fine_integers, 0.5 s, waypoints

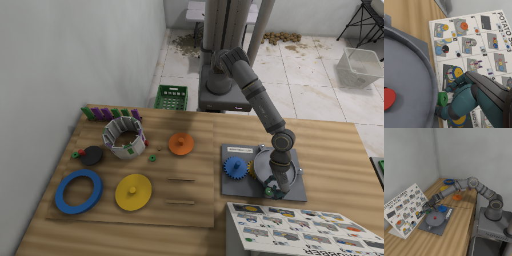R 632 190 896, 17 -30 -94, 88 48 0, 23, tips 11 15 104, 13 64 105, 5 37 61. Base. Camera 830 -87 1621, -53 -4 -85, -8 100 0
63214,19027,89629,14445,24287,-2570,2312,1134,1478,10447,1292,6432,10528,538,3668,6101,0,0,0

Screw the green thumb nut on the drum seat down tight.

63453,19124,90496,14454,24284,-2568,2417,1435,1391,10454,1312,6417,10494,538,3670,6231,-3,3,1
